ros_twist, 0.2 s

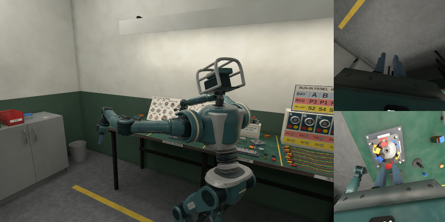R 528 -129 112, 2 0 -100, 50 -87 1, 17. L 495 578 129, 10 24 -96, -96 29 -3, 22. Base. Camera -669 811 611, 82 -53 -23, -54 -84 2

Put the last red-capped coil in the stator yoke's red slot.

right_twist: {linear: {x: -0.005, y: 0.003, z: -0.048}, angular: {x: -0.01, y: -0.04, z: 0.00}}
right_gripper: {position: 0.008}
left_twist: {linear: {x: 0.000, y: 0.000, z: 0.000}, angular: {x: 0.00, y: 0.00, z: 0.00}}
left_gripper: {position: 0.022}
cmd_vel: {linear: {x: 0.000, y: 0.000}, angular: {z: 0.00}}
